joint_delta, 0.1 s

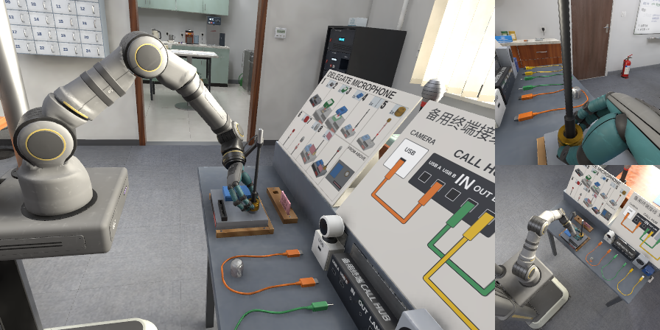R joints -17 43 3 95 124 -76 19, 506 -26 862, 53 -46 -71, -66 -76 0, 26, tips 13 19 104, 20 57 106, 5 58 105. Torso joints 509. Base. Camera 331 -648 1266, 22 88 -42, 98 -20 8

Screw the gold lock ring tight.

R519632499252640312521485t502513497i499492498m500493498 B500500500
